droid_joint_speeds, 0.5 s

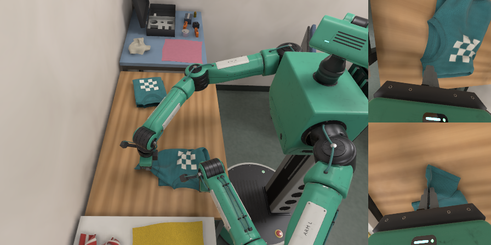R joints 78 -2 -91 56 -100 82 59, 670 93 42, 0 0 -100, 0 -100 0, 3. L joints 60 55 -78 127 72 -73 70, 440 170 58, 4 -28 -96, -1 -96 28, 0. Torso joints 627. Base. Camera 570 647 999, -5 -65 -76, -100 2 5

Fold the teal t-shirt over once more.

[0.04, 0.03, 0.02, 0.07, 0.02, 0.04, 0.03, 1.00, 0.02, 0.05, 0.02, 0.02, 0.04, 0.00, -0.07, 0.86, 0.000, 0.000, 0.000, 0.000]
